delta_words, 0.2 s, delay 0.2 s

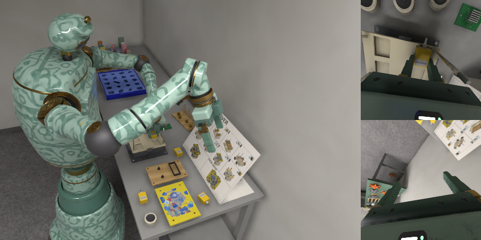R 138 513 621, 39 91 -13, 31 0 95, 110. L -90 931 1111, -5 99 12, 92 0 39, 33. Base. Camera 1008, 4 59 80, 100 -6 0

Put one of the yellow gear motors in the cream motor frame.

R right 0 L down 1 away 1 open 12 B500500500
